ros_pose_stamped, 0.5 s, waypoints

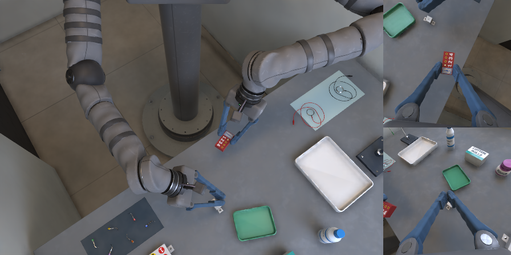R 650 121 864, 10 74 -67, 99 -13 0, 1. L 461 154 880, 31 -24 -92, -61 -79 0, 28. Camera 804 51 1714, -40 -1 -92, -1 100 -1
right_pose: {position: {x: 0.6498, y: 0.1212, z: 0.8638}, orientation: {x: -0.688, y: -0.602, z: -0.307, w: 0.267}}
right_gripper: {position: 0.0007}
left_pose: {position: {x: 0.4613, y: 0.1538, z: 0.8803}, orientation: {x: 0.928, y: -0.314, z: 0.189, w: 0.065}}
left_gripper: {position: 0.0283}

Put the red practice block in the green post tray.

right_pose: {position: {x: 0.5966, y: 0.1192, z: 0.9065}, orientation: {x: -0.447, y: -0.796, z: -0.196, w: 0.358}}
right_gripper: {position: 0.0016}
left_pose: {position: {x: 0.4614, y: 0.1539, z: 0.8804}, orientation: {x: 0.928, y: -0.314, z: 0.190, w: 0.065}}
left_gripper: {position: 0.0015}
